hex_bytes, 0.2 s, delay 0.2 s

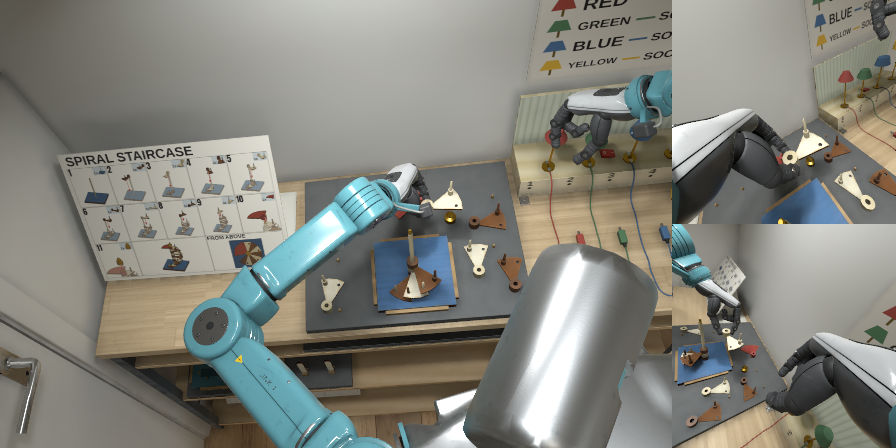R 261 871 612, -27 94 -22, -63 0 77, 16, tips 15 25 124, 16 69 125, 7 43 74. L 23 970 585, 40 92 -2, -7 0 -100, 7, tips 15 -31 124, 16 -60 125, 7 -44 63. Base. Camera 1953, -12 86 49, 99 14 0

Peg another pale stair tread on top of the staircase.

800800800800800800D4180080080080080080080080080082C8F373F6C8817AA6FFF800800800800800800800800800800800800
